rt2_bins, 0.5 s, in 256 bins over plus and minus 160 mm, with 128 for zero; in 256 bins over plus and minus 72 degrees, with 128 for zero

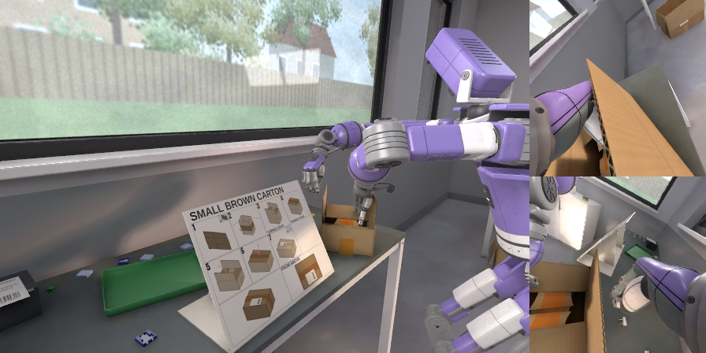R 575 -60 182, -14 13 -98, 38 92 7, 0, tips 13 42 122, 22 50 126, 4 51 125, -13 51 122. L 402 -53 93, 13 -2 -99, 1 100 -2, 96, tips 16 9 123, 21 -106 124, 4 -105 125, -12 -107 121. Base. Camera 384 1050 477, 34 -92 -22, -94 -35 2

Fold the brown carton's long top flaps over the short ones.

0 120 135 130 128 128 132 255 128 129 129 128 127 128 128 128 128 128 128 128 128 128 126 128 128 128 1 126 127 128 128 132 129 127 128 127 128 128 128 128 128 128
